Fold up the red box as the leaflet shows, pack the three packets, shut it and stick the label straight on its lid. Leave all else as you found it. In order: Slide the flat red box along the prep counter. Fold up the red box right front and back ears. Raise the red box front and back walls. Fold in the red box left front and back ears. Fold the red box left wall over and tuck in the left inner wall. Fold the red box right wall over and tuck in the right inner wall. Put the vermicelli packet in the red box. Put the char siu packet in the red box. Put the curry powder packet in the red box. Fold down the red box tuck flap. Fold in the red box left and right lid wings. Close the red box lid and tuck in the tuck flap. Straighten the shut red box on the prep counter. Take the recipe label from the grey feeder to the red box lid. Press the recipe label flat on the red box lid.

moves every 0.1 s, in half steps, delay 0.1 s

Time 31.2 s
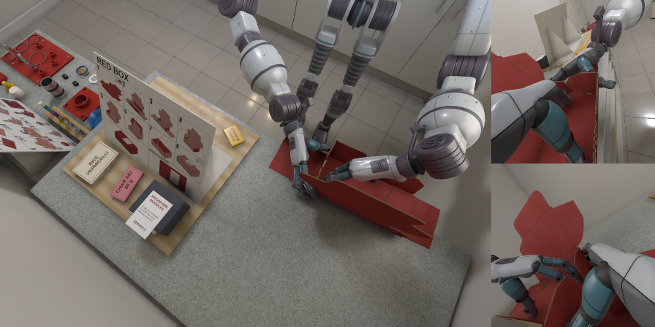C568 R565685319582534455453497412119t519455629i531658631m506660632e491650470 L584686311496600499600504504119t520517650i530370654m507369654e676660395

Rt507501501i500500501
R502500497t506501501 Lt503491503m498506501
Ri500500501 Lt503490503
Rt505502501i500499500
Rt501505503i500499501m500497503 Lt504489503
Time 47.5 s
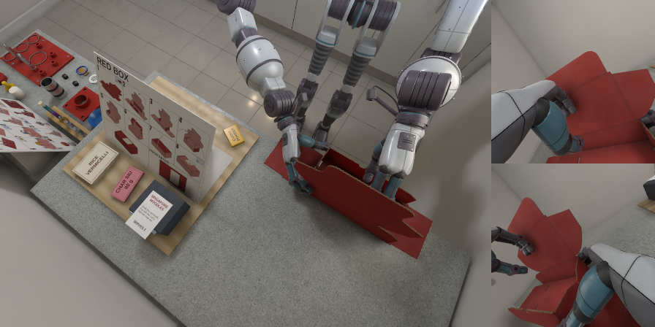C568 R558681319580534450448497415119t521482648i532640645m508640650e491651475 L583651296487591461521541589055t521479653i530405654m506403655e666670411

L544512487511464512500e495502504
L540510474510466517500e483502503
L538512473510466517500e497496490
L540512472510466517500e496496488
L540512472510468517500e498494486
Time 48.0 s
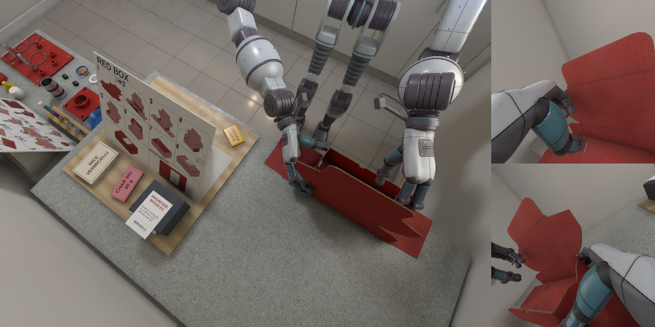C568 R558681319580534450448497415119t521482648i532640645m508640650e491651475 L594653291484592465486533593055t521479653i530404654m506404655e666669410

Rt494527504i500482505m498481503 L538512473510468517500e503492482
L537508472507466517500e493494485
L537510472509466519500e484496491
L538514473510468517500e498492482
L538510473510468517500e498490479
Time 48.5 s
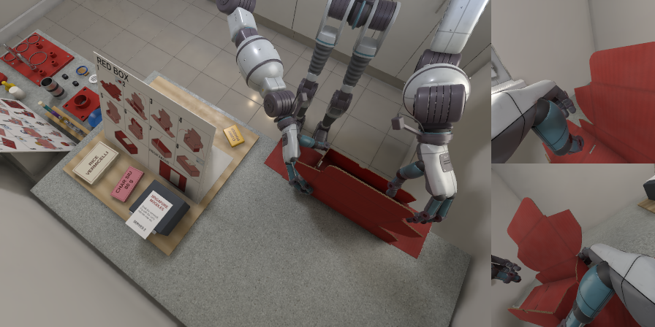C568 R558681319580534450448497415119t521481648i532639645m508639650e491651475 L603656284478592467455520587055t521479653i530404654m506404655e665667406

L541514473510466517500e486494485
L538514473509466519500e494492481
L538520473509468519500e505490479
L543530474511468520500e495494489
L546536473511470520500e485498497
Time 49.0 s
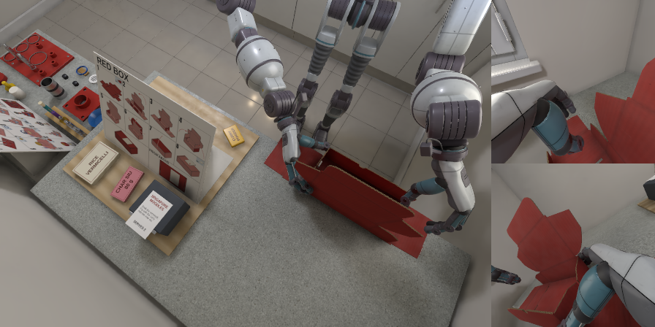C568 R558681319580534450448497415119t521481647i532639645m508639650e491651475 L614661277472590468429503570055t521479653i530404654m506404655e663666402

L543544477511470520500e503496492
L545546478511470520500e514494488
L542538478510474517500e504496491
Rt493527505m499482503 L531532483508480513500e491498496
L517518490504488508500e491500499
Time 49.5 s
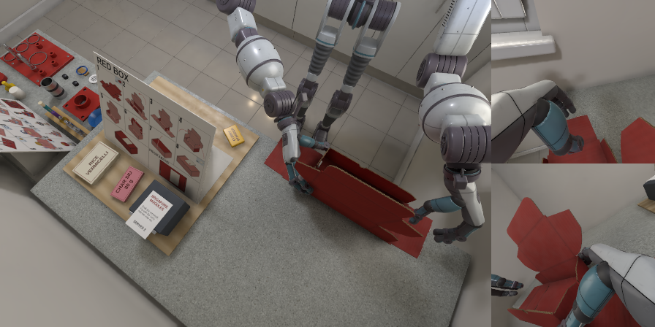C568 R558681319580534450448497415119t521481647i532639645m508639650e490651475 L625671271464588468415484551055t521479653i530404654m506404655e663665400

hold
hold
hold
L484506477493510493500
L470510452486520485500
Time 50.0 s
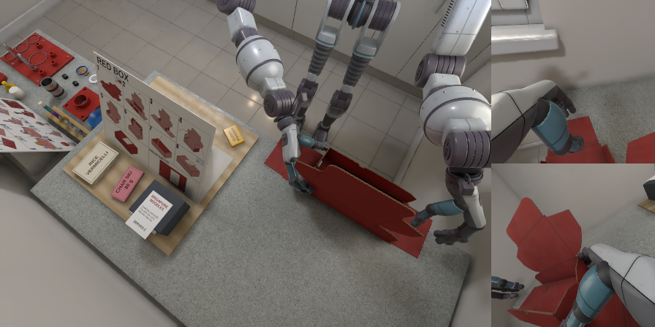C568 R558681319580534450448497415119t520480647i532639645m508639650e490651475 L624672269464588468415485551055t521479653i530404654m506404655e663664400

L461512441482526480500
L461510441482526480500
L460512442481526482500e514482470
L458512446483524483500
L449512469486518488500
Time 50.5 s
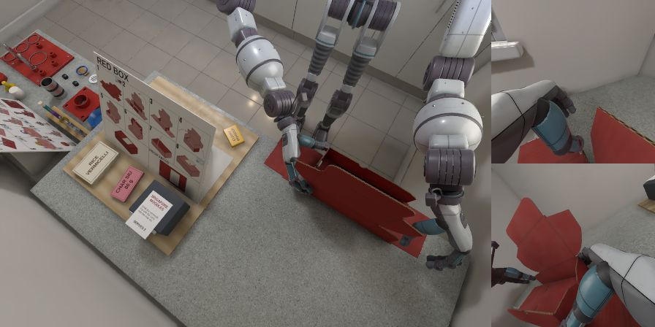C568 R558681319580534450448497415119t520480647i532639645m508639650e490651475 L614675254472588462428507569055t521479653i530404654m506404655e665660392

L443512494492510494500
L459512523
L484508540499498502500
L508508552502492504500
L520506555504490505500e515520538
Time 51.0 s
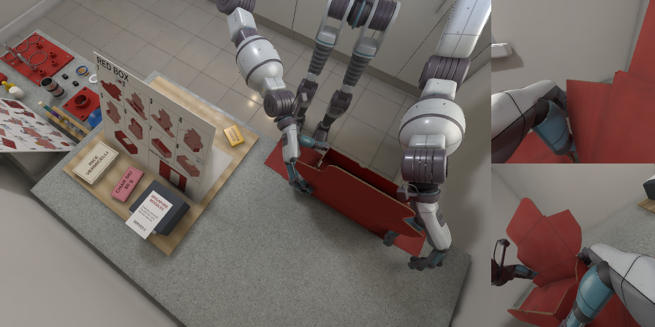C568 R558681319580534450448497415119t520480647i532639645m508639650e490651475 L607677260473587460430510570054t522478653i530404654m506404655e662663396

Rt495527505m498482503 L517506559507488505500
L509504560507486505500t498502500
L492504560507486505500e492516529
L475504556507486505500e503506510
L458504546508486503500e497496490
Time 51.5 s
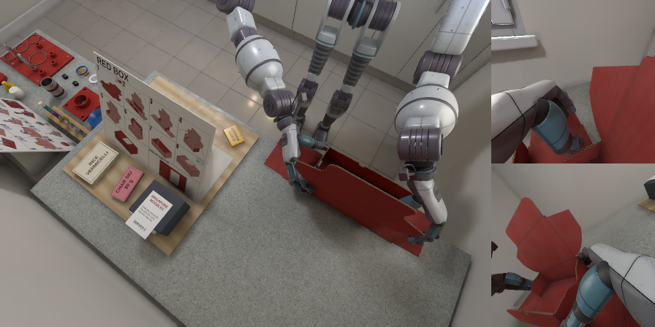C568 R558681319580534451449497414119t520480647i532638645m508638650e489650475 L609678275473588461421503561047t523471653i530404654m506404655e664667404

L440504536509490501500t497510501e488488475
Rt502535506i498486504m498486501 L428504523508494499500t496515501e469486471
L437500502508496496500t498509500e443490480
L456500493e445494491
Rt499533506 L480502493t501504500
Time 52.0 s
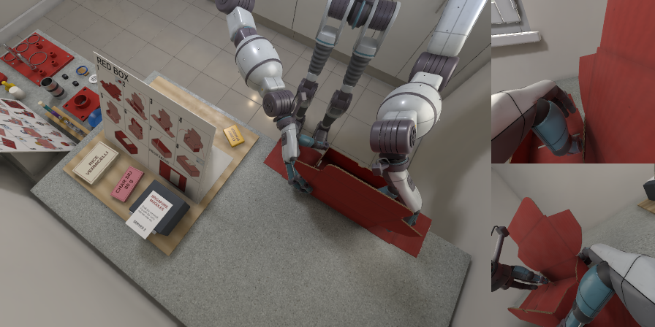C568 R558681320580534450448496415119t523482648i531640644m508639649e490651475 L594678280476590465417500556058t519483653i530404654m506404655e655665400

L521502498497504500500t502501500
Rt497532505m499484503 L553502501496506502500
L572500502493506503500t502498500
L574492503492506501500t502497500
Rt496532505 L580478508490508500500t501496500e585506525
